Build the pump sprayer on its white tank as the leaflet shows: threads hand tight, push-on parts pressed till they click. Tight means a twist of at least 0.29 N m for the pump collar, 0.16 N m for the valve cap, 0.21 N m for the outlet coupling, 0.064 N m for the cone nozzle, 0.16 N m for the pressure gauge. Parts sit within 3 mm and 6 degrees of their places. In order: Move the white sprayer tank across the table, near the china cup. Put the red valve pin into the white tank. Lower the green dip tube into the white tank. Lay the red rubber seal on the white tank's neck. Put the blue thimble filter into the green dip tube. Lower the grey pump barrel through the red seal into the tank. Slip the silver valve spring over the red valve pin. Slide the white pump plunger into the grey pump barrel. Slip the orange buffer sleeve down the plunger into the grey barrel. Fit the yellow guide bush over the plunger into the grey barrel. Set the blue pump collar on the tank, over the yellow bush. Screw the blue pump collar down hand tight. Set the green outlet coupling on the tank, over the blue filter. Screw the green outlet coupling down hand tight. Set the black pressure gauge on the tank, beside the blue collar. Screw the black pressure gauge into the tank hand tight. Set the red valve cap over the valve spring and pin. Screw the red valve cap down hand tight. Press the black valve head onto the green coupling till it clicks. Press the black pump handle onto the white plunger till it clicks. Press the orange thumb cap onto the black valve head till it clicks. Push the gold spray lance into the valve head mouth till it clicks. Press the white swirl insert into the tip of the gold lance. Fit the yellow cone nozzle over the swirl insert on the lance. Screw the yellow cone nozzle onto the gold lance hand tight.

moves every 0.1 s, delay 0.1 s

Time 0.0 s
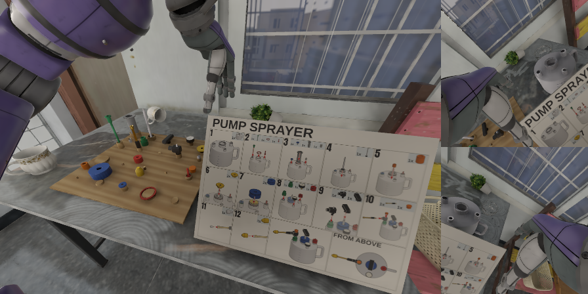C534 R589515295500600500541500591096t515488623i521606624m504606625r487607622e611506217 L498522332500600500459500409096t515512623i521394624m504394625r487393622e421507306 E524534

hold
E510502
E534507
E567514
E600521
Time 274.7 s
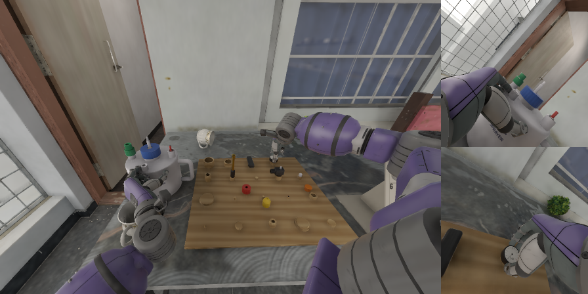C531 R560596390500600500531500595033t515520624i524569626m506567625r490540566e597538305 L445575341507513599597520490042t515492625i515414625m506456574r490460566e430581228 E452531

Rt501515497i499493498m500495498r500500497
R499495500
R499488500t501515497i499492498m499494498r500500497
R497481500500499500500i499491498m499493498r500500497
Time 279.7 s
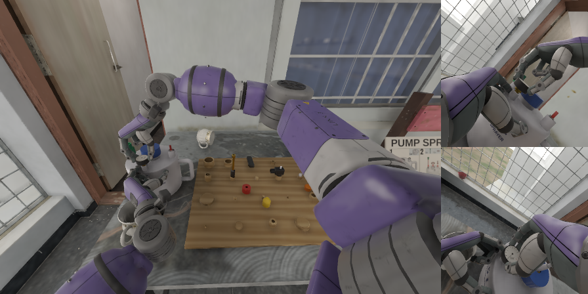C531 R438563342501600498400501499030t514523624i523568625m506567625r490543556e535521333 L445575341507513599597520490042t515492625i515415626m506456574r490460566e430581228 E452531

R501502501500539500500
R501502501500546500500
R501502501500546500500e490483496
R500502501500530500500
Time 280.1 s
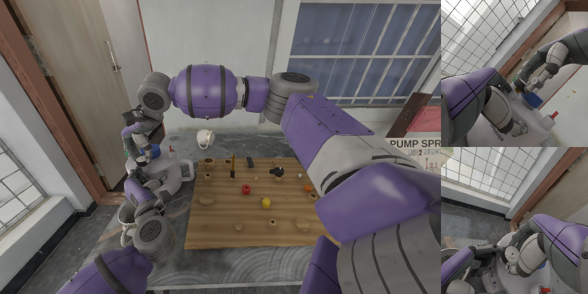C531 R439563342500600498414501551030t513523624i523568625m506567625r490543556e535517332 L444576341507513599597520490042t515492625i515415626m506456574r490460566e430581228 E452531

R500501500500512500500
hold
hold
Rt503516497i499491498m500493498
R500502501t501506499i500497499m500497499
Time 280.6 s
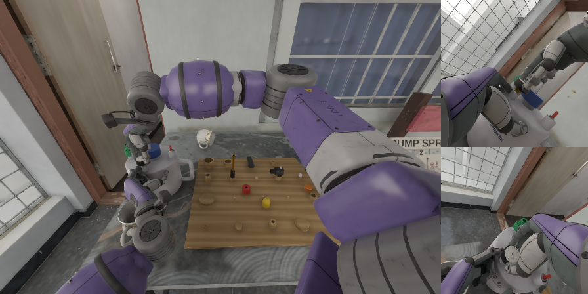C531 R439563342500600498425501566031t513522624i524568625m506567625r490543556e533513332 L445575341507513599597520490042t515492625i515415626m506456574r490460566e430581228 E452531

Rt500499500i500501500m500501500
Rt500499500
Rt500499500i500502500m500502500 Li497501499
R500501500500497500500t500498500i500502500m500502500
R499500500500480500500t500495500i500506500m500506500r500500501
R499500500500462499500t501495500m500507500r500499505
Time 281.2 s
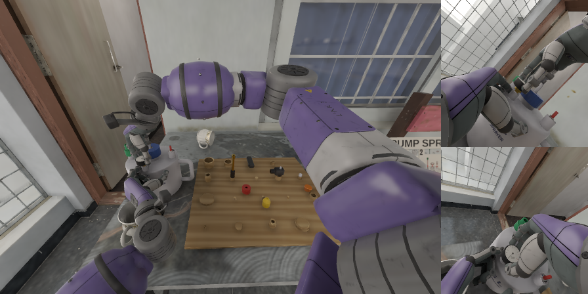C531 R439564342500600498421501562036t513520624i524571625m506570625r490543556e533514332 L445575341507513599597520490042t515492625i515414625m506456574r490460566e430581228 E452531

R500500501500455500500t501498500i500504500r500497506 Li498502500
R499500501500454501500t501500500r500498507
R500500501499454501500t501501500r500499505
R500500500499452500500r500500504
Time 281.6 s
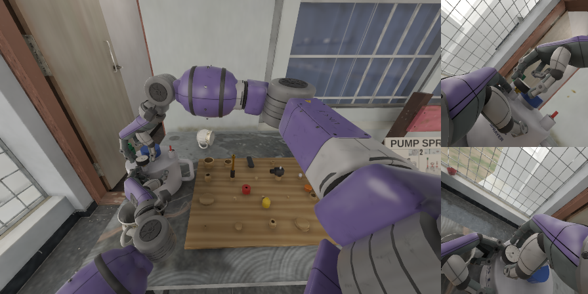C531 R439563342502600499400502500045t514516624i524576625m506576625r490540563e535520333 L445575341507513599597520490042t515492625i515414625m506456574r490460566e430581228 E452531

R499500500500450500500
R499501500500447500500 Li498502500
R500501500500447500500
R500501499500452500500e442497482
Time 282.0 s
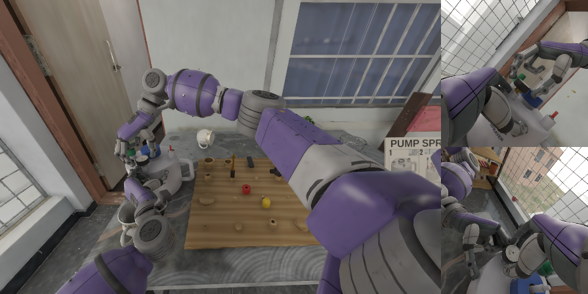C531 R439563342502600499428501431044t515517624i524576625m506577625r490540566e521526332 L445575341507513599597520490042t515492625i515414625m506456574r490460566e430581228 E452531

R500500499500461500500
R500499500501478499500
hold
Li498501500
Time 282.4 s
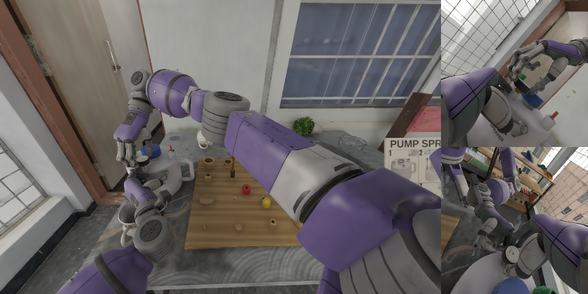C531 R439563342501600500466501406044t515517624i524576625m506577625r490540566e500525325 L445576341507513599597520490042t515492625i515415625m506456574r490460566e430581228 E452531

hold
R500501500500500500500t500504500i500496500m500497500
R500501500500500501500t500505500i500495500m500496500
R500500500499500502500i500495500m500496500
